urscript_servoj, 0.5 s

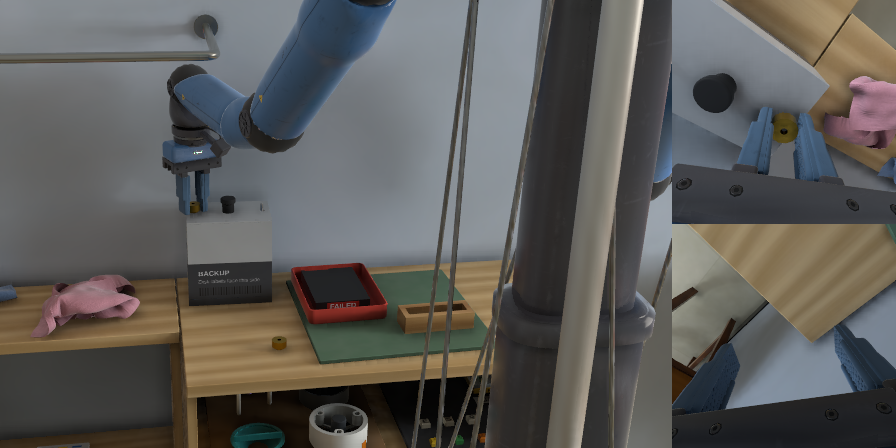R joints 7 19 90 0 -103 23, 567 -277 205, 10 -1 -99, 50 87 4, 94. L joints 22 38 55 0 -93 2, 608 432 181, 0 0 -100, -41 91 0, 24. Torso joints 782. Base. Camera -1076 430 813, 92 -14 -37, -14 -99 3
servoj([0.1260, 0.3401, 1.5680, 0.0032, -1.8029, 0.3972]) # right
rq_move(0) # right
servoj([0.3865, 0.6608, 0.9682, -0.0041, -1.6288, 0.0383]) # left
rq_move(189) # left
set_torso([0.782])
set_base([0.000, 0.000, 0.0000])

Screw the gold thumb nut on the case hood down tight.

servoj([0.1259, 0.3407, 1.5670, 0.0032, -1.8026, 0.3974]) # right
servoj([0.3875, 0.6588, 0.9704, -0.0018, -1.6256, -1.0806]) # left
rq_move(213) # left
set_base([0.000, 0.000, 0.0001])
